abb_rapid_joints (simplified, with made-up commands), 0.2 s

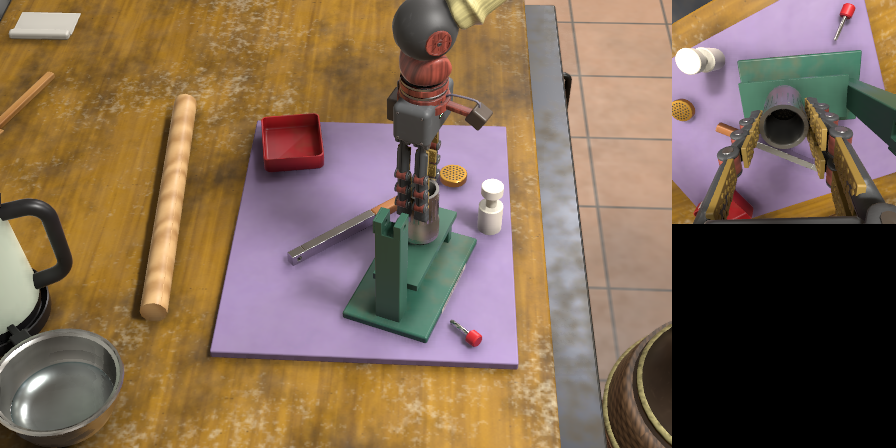R joints -30 34 21 65 0 61 48, 654 354 163, -1 0 -100, 31 95 0, 48. Torso joints 248. Camera 576 1534 1224, 12 -72 -69, -99 -14 -3
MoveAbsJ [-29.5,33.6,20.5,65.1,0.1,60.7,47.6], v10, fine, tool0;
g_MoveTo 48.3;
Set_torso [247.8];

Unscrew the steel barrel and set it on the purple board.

MoveAbsJ [-29.3,33.2,20.7,65.4,0.5,60.4,19.2], v10, fine, tool0;
g_MoveTo 37.5;
